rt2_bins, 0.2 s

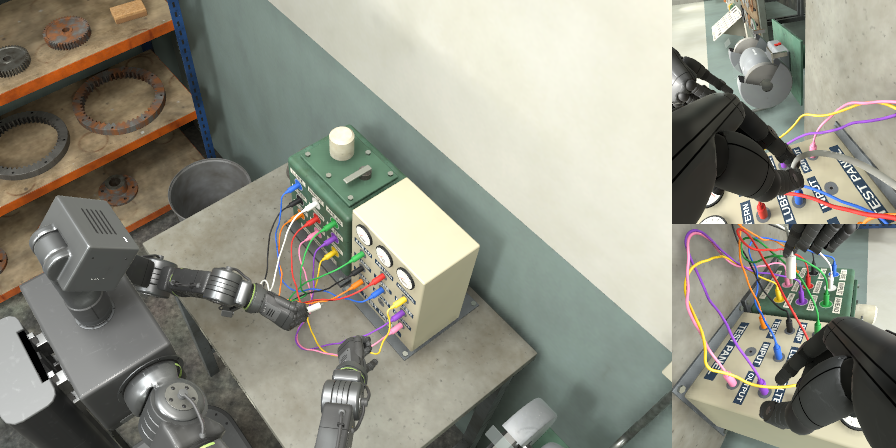R 458 -266 207, 72 -9 -69, 14 99 1, 9, tips 13 24 105, 12 55 106, 5 36 62, -8 34 55, -18 33 50. L 420 -83 168, 81 -1 -59, 2 100 1, 0, tips 11 -30 105, 15 -44 106, 6 -37 54, -9 -36 48, -18 -35 43. Base. Camera 72 -688 1464, 34 47 -81, 80 -60 -1

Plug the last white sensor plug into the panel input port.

0 128 128 128 128 128 128 226 128 128 128 128 128 128 128 128 128 128 128 128 128 128 128 144 99 115 128 128 128 253 128 128 128 128 128 128 128 128 128 128 128 128 128 128 128 128 128 128
